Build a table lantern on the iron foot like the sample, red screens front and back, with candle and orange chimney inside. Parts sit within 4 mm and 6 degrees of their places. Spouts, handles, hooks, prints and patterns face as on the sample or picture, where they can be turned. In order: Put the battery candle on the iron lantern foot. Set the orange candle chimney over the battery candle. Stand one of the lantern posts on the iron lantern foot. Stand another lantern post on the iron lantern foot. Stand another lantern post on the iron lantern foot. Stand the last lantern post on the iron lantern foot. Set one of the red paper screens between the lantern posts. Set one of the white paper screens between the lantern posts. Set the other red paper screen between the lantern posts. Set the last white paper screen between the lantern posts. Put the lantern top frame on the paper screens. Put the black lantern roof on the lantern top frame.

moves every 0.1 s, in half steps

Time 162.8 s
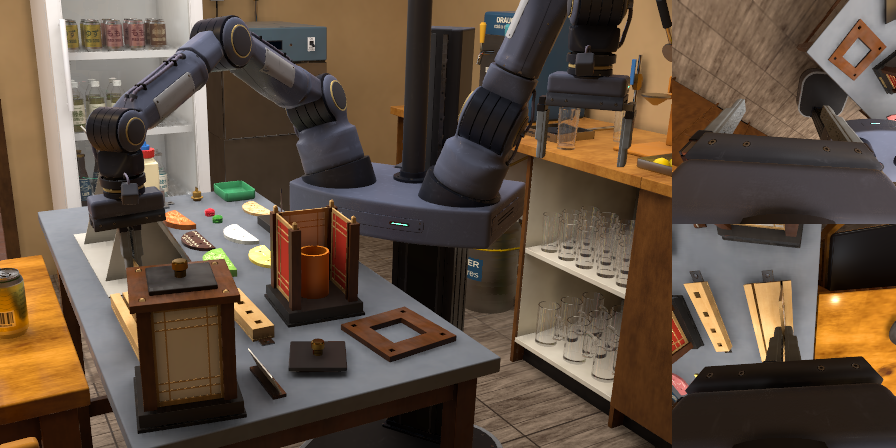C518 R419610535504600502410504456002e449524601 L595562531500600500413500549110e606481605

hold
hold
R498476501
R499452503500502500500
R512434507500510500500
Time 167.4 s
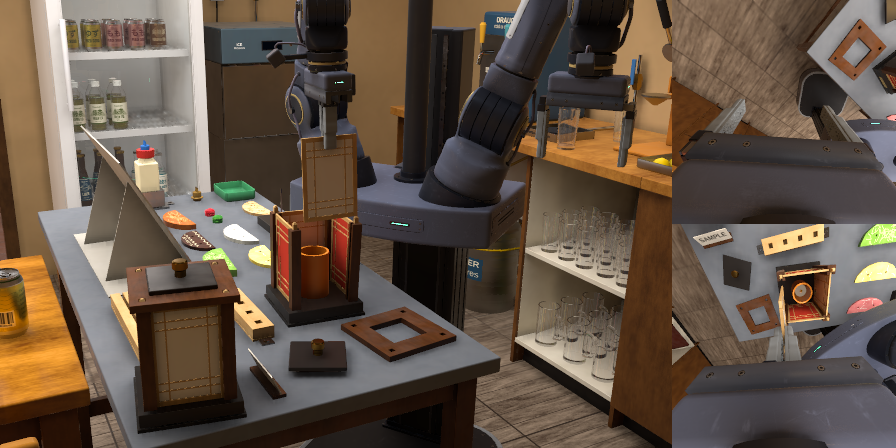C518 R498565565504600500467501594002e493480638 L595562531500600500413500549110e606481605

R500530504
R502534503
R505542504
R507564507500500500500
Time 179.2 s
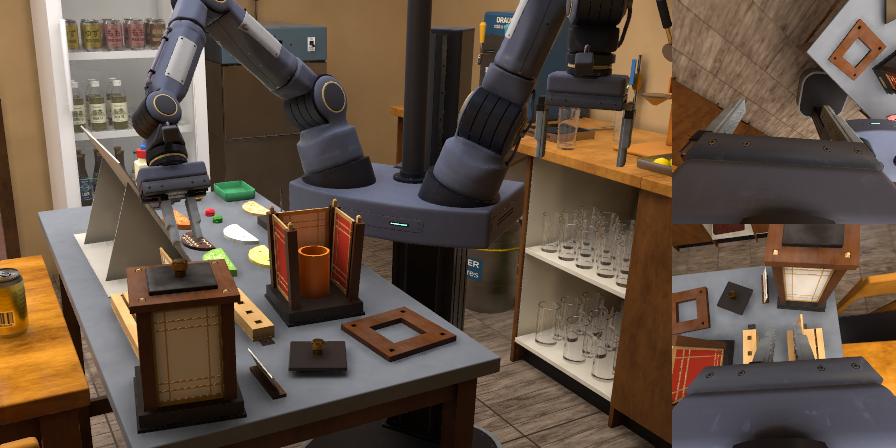C518 R442597539527580446410502457026e438503633 L595562531500600500413500549110e606481605

R577480538534502516500
R575484539534504516500
R575484539534504516500
R574484540533504514500
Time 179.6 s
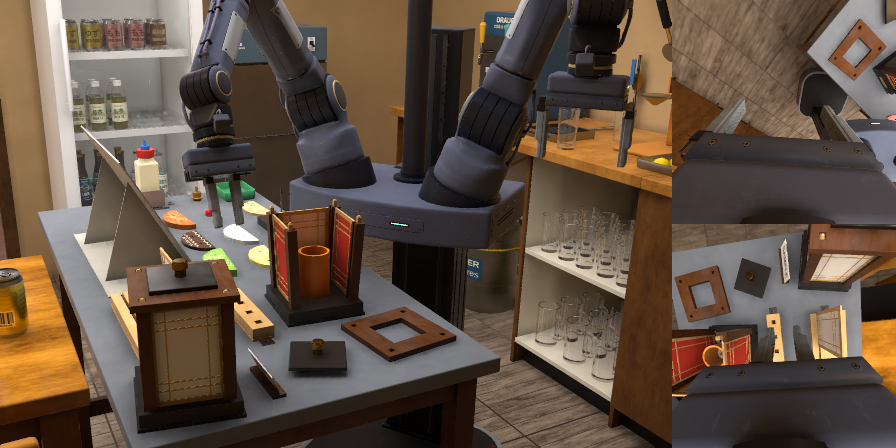C518 R458594547517593467409502460026e458492628 L595562531500600500413500549110e606481605

R575482539533504514500
R574486540533504517500
R573492539533504517500
R562500534528502513500
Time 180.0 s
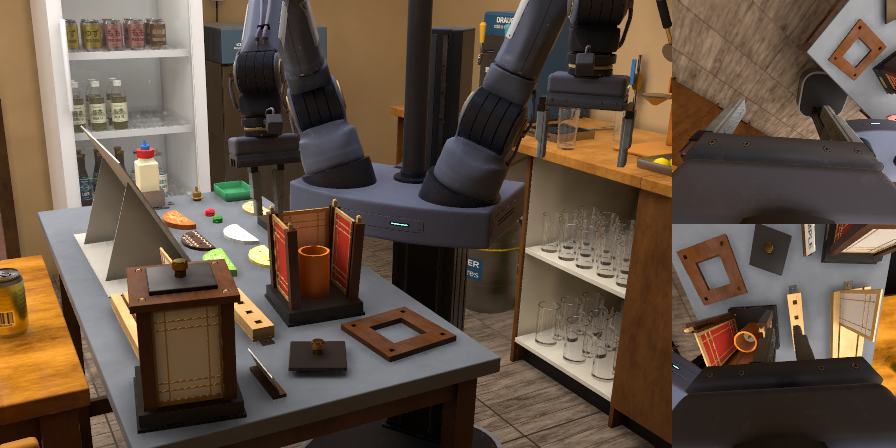C518 R474591555505599490407501463026e473488625 L595562531500600500413500549110e606481605

R549506528521502510500
R525506517512502507500
hold
hold
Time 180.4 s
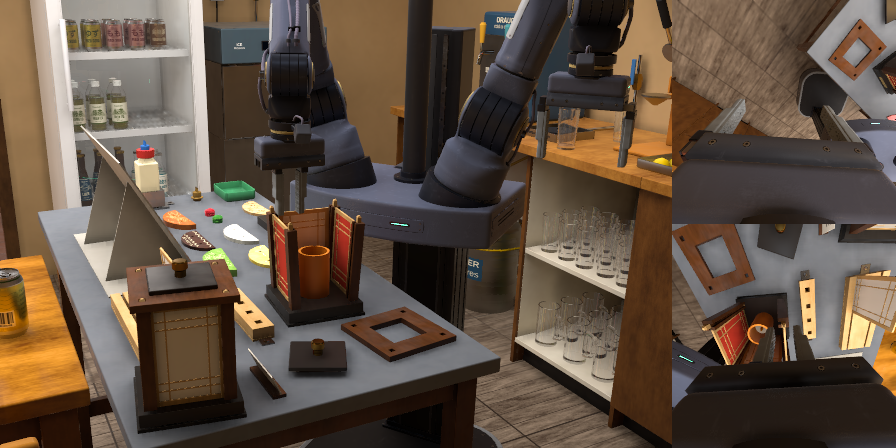C518 R481592558500600500407500464026e479488622 L595562531500600500413500549110e606481605

hold
R503512501
R504528500e507510481
R503534501e507512478
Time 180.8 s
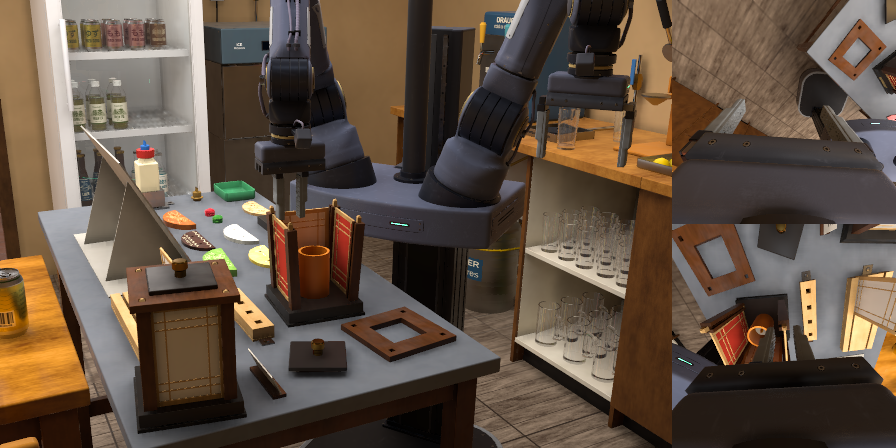C518 R481595558500600500407500464026e480489621 L595562531500600500413500549110e606481605

R499528503e504510483
R499518503e500506488
Re500502496
hold
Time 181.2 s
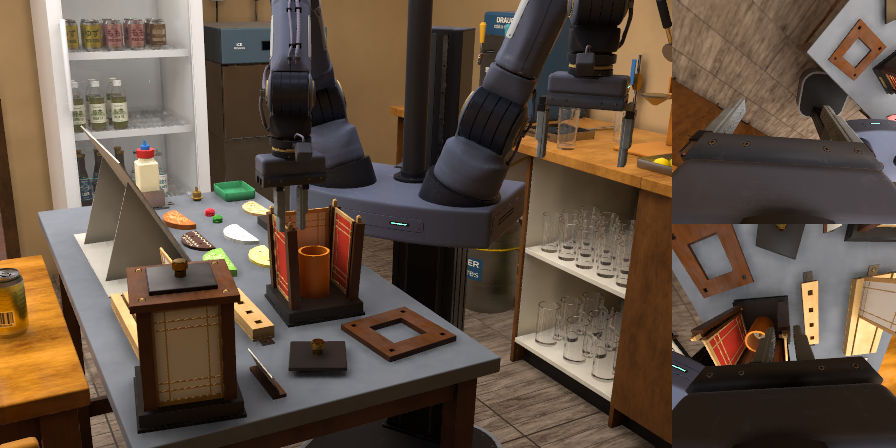C518 R482599558500600500407500464026e480490618 L595562531500600500413500549110e606481605

R499498503499500498474
hold
hold
hold
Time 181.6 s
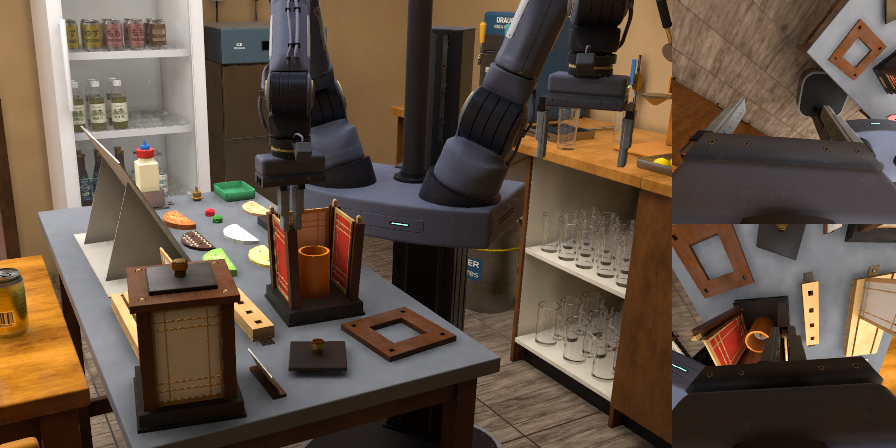C518 R482599558501600500407501464007e480490618 L595562531500600500413500549110e606481605

hold
hold
hold
hold
R500498504
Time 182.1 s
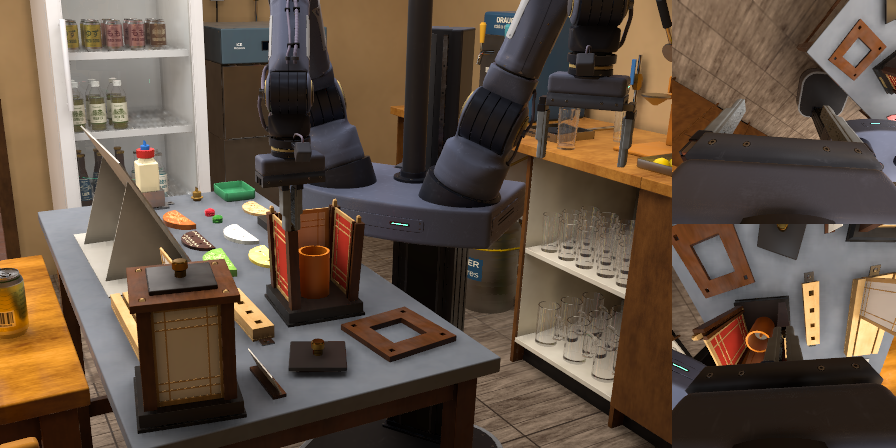C518 R482599558501600500407501464006e480490618 L595562531500600500413500549110e606481605

R503498505
R506498506
R506498506
R506502506
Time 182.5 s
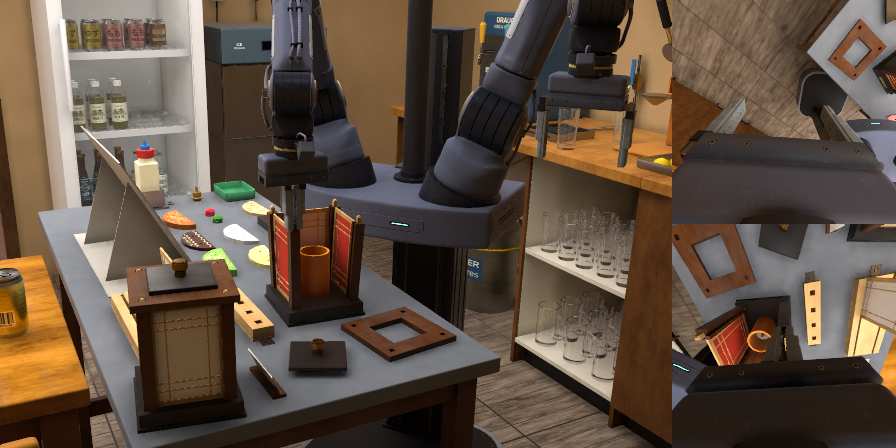C518 R483599559500600500407500464006e480490619 L595562531500600500413500549110e606481605

R503504505
R503510505
R500516504
hold
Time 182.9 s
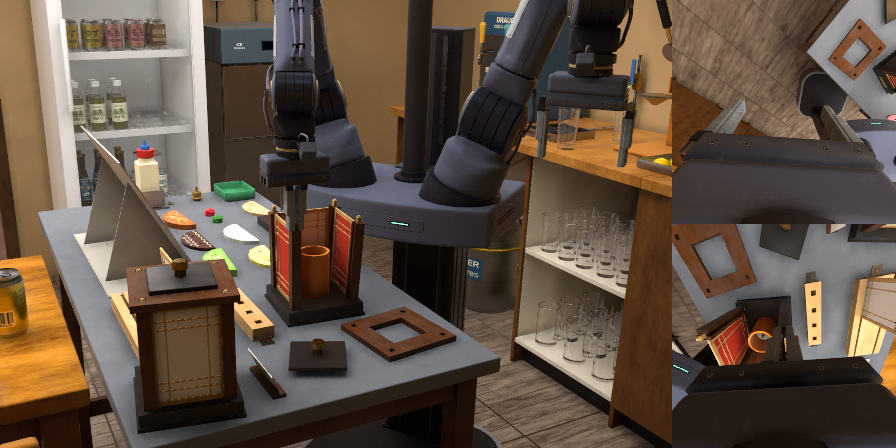C518 R483599559500600500407500464006e481490618 L595562531500600500413500549110e606481605

R500514504502500499500
R500514504
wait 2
R500506504
R500498504
R500496504
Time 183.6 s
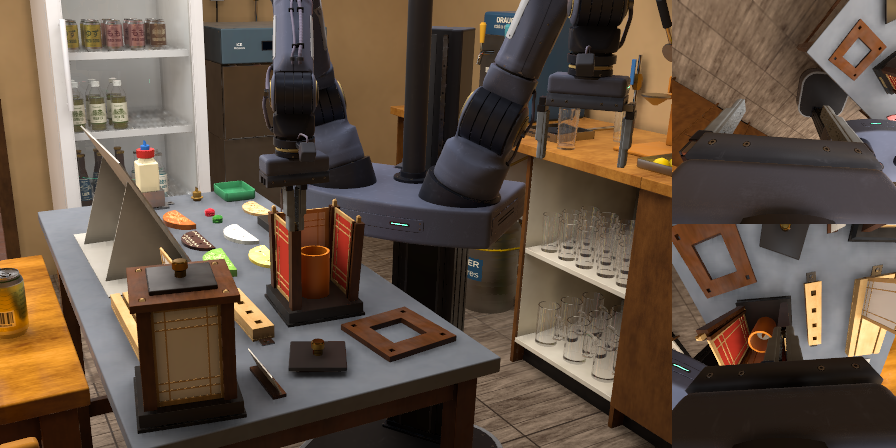C518 R483599559501600500407501464006e481490619 L595562531500600500413500549110e606481605

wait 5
R500494504
hold
hold
R499492503
hold
hold
R499494503500500500520
hold
hold
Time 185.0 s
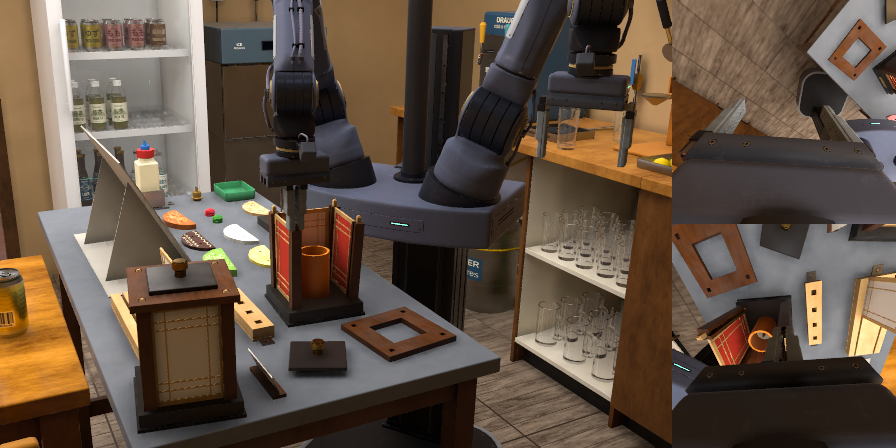C518 R483599559500600500407500464006e481490619 L595562531500600500413500549110e606481605

hold
hold
hold
hold
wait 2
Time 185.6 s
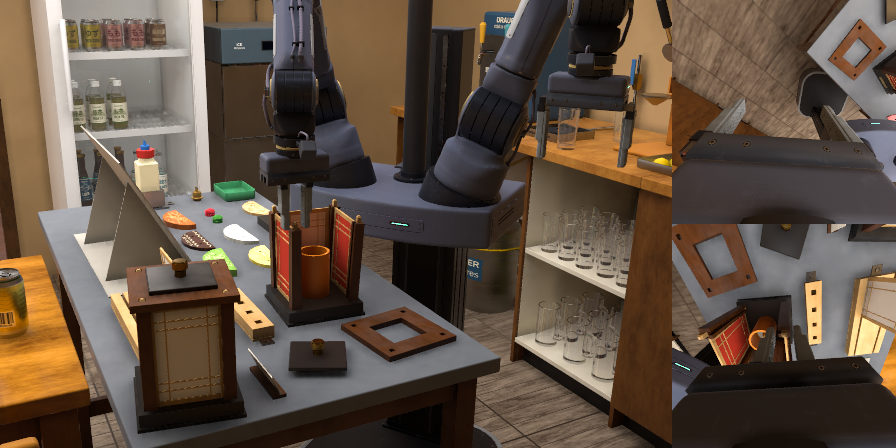C518 R483599559501600500407501464026e481490619 L595562531500600500413500549110e606481605

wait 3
R499500503
hold
hold
R499500503
hold
R499494503
R502472503
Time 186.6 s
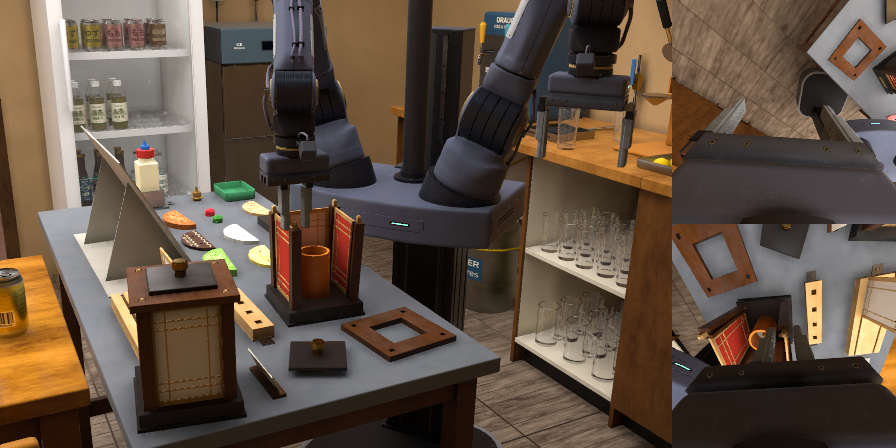C518 R483598559501600500407501464026e481490619 L595562531500600500413500549110e606481605

R512452507
R544456517
R578474528
R597488535
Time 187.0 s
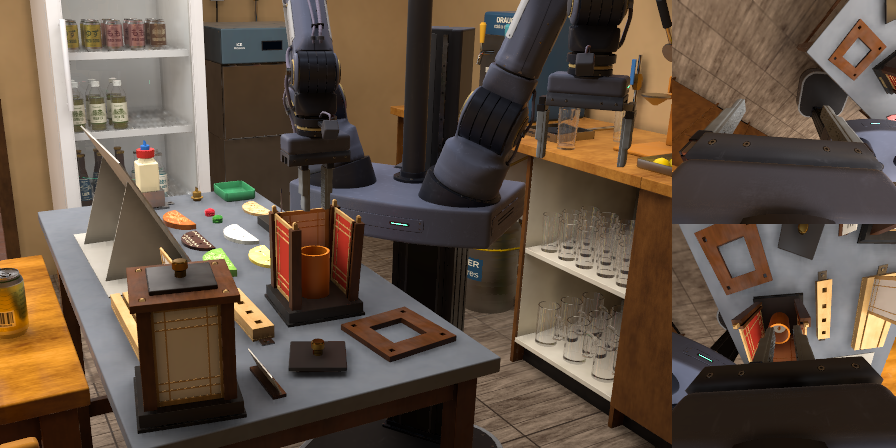C518 R495591563501600500407501464026e484486625 L595562531500600500413500549110e606481605

R599496536
R582502530
R563506524
R531504511500500500500
